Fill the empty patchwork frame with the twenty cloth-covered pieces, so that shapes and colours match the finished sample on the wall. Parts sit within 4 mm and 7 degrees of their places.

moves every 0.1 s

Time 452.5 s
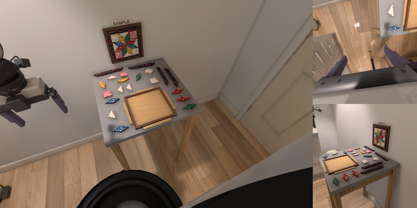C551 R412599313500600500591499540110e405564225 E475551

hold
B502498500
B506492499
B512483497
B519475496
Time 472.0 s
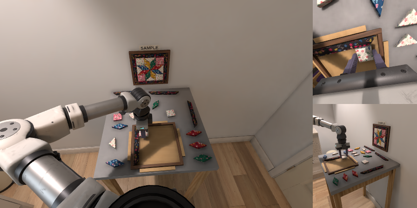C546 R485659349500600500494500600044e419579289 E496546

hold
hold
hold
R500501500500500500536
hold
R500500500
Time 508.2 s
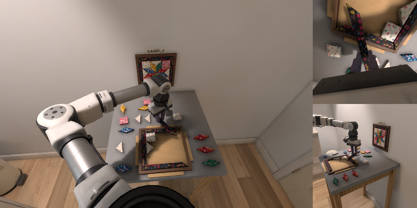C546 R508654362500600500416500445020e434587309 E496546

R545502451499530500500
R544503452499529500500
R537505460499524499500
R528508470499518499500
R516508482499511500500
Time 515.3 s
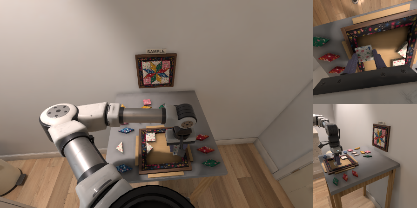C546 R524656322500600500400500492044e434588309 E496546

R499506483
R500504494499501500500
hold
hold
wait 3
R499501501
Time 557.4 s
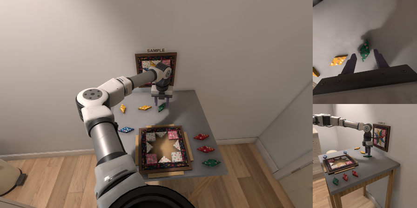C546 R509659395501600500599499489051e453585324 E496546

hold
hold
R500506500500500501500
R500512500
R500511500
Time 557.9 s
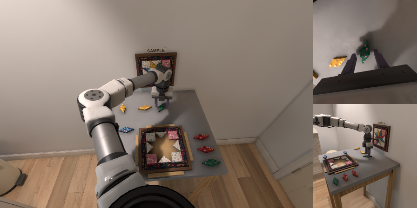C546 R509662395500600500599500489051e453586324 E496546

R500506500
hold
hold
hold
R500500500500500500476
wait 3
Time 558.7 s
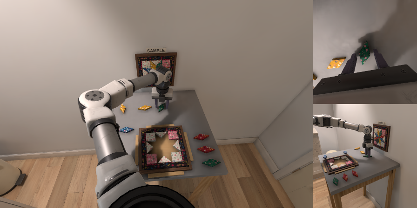C546 R509663395500600500599500489043e453587324 E496546

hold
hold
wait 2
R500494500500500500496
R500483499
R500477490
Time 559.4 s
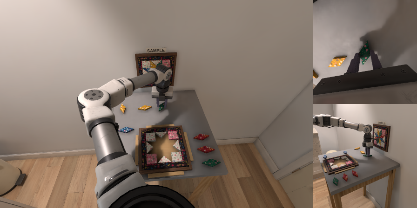C546 R509660394500600500599500489031e453585324 E496546

R501480476500498500500
R502487462500496500500
R503495450500495500500
R503499443499495500500
R503501441499495500500
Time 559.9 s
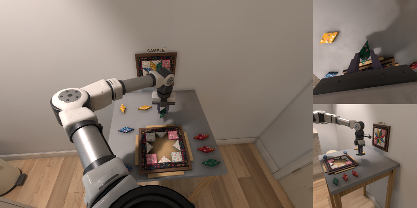C546 R510653373500600502600500496031e441579315 E496546

R503501440499494500500e477498479
R503502440499494499500
R503504447499495499500
R503507457499496500500
R502507472
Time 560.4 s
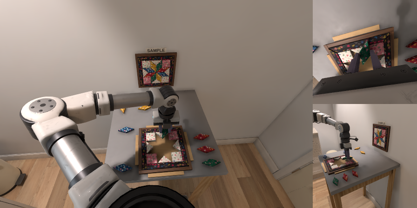C546 R511655345500600501600500505031e431577306 E496546

R501506486499499500500
R500504495
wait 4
R500500500
hold
hold
R500501499
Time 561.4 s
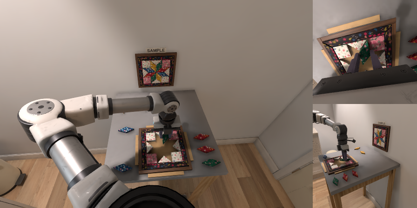C546 R511657341500600501600500506031e430578305 E496546

R501502499500500499500
R501504499
R500505499
R500506500
R500505500
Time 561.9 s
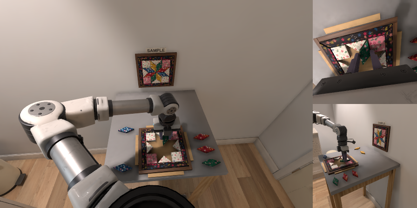C546 R512659341501600500600499506031e430579305 E496546

R500504501
R500503501
hold
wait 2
R500500500500500500513
hold
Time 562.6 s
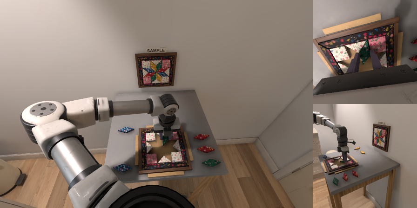C546 R512660341501600500600499506031e430580305 E496546

hold
hold
hold
hold
R500496500
R499490500
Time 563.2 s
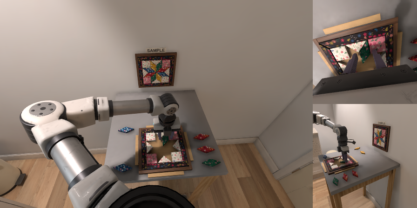C546 R512659341501600501600499506044e430580305 E496546

R492489506500498500500
R482494516500494500500
R470499527500491500500
R460501534500489500500
R455500538500487500500
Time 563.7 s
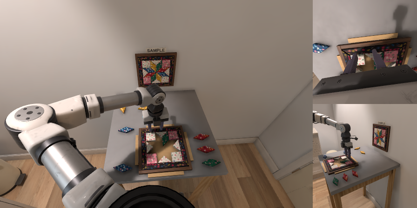C546 R497657354501600500598499520044e426578300 E496546

R454499540500487501500
R454500540500487501500
R453500540500487500500
R453500539500487500500
R454500540501487501500
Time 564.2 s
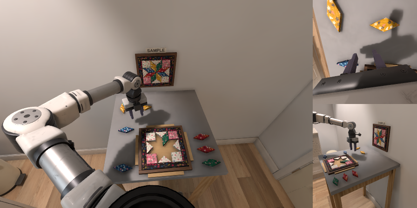C546 R472657375501600500590499543044e425579299 E496546

R454501540501487501500
R454502540501487500500
R460504535501489500500
R472505525501492501500
R484505514501495501500
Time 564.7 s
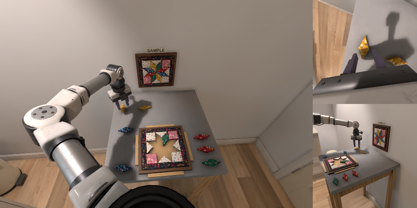C546 R453658392501600500580499560044e430583305 E496546

R494503506
hold
hold
hold
hold
R500506501
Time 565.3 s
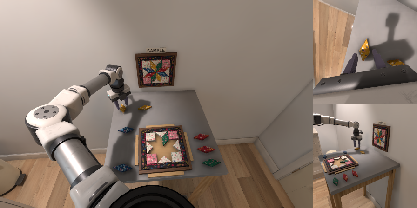C546 R452659393500600501579499561044e430583306 E496546

R500512501499499501500
R500511501
R500506501500500500500
hold
hold
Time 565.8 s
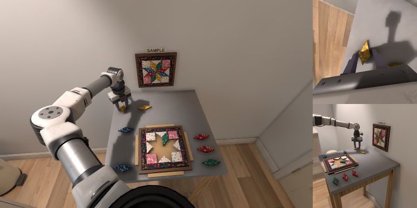C546 R452663394500600500579500561044e431585307 E496546

hold
R500500500500500500483
hold
hold
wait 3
R500499500500500500495
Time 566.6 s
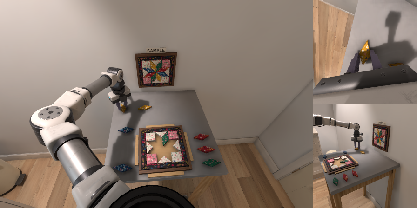C546 R452663394500600500579500561031e431585307 E496546

R501489499
R503479497
R513477487500499500500
R524482476500497500500
R535490464499496500500e486492482
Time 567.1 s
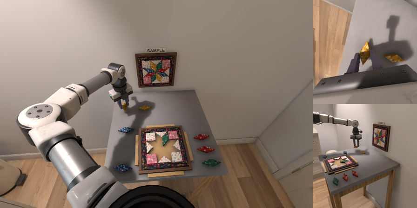C546 R457654388499600501578500563031e428580303 E496546

R543497456499496499500
R546501454500495499500
R546501453499495500500
R546500453499495500500
R547500453499495499500
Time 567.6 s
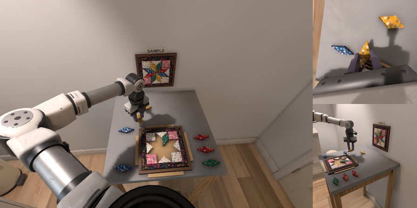C546 R480654364499600501572500569031e423577296 E496546

R547502453499495499500
R545503454500495500500
R538505462500496500500
R528507471499497499500
R517507484
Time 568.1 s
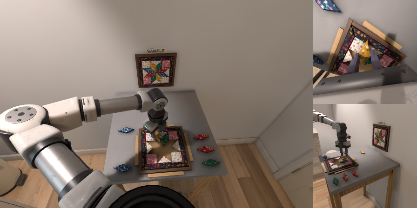C546 R501656343500600501566500575031e424576298 E496546

R507504493
R502502498500500500500
hold
hold
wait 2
R501501500
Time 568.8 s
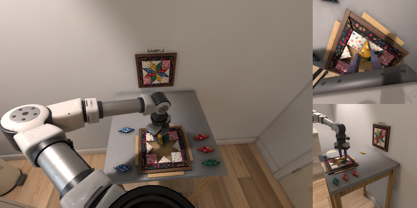C546 R503657341500600500566500575031e425577299 E496546

R502503499
R502505499
R501505499
R500505500
R500505500
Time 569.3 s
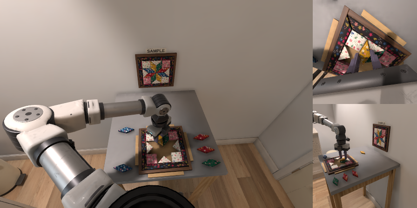C546 R504660340500600500566500575031e425578299 E496546

R500504501
R499503501
R499501501
hold
hold
R500500500500501501513
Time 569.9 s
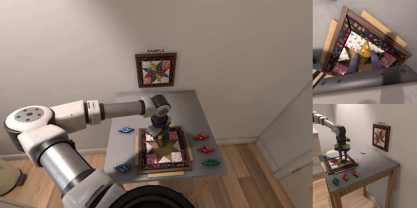C546 R503661341500600500566500575031e425579300 E496546

hold
R500500500500500500500
hold
hold
R500496500
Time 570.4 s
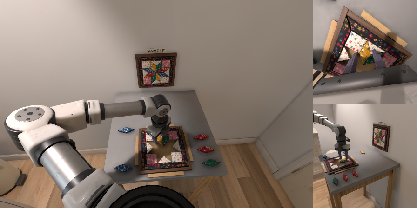C546 R503661341499600500566500575044e426579300 E496546

R499490500
R491489503500498500500
R480494507500494500500e490499486
R468499511500490500500
R459500514500487500500
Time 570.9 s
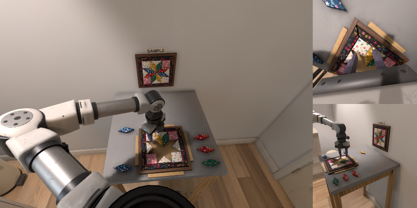C546 R496657344499600500560500580044e422577294 E496546

R453500516500486500500
R452500516500486500500
R452501516500486500500
R452502517500486500500
R460504514500488500500
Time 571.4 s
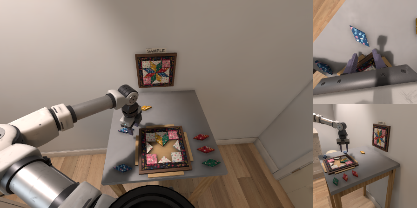C546 R470658353500600500537500593044e416577283 E496546

R471506510501492500500
R484505506501496500500
hold
R499501500
hold
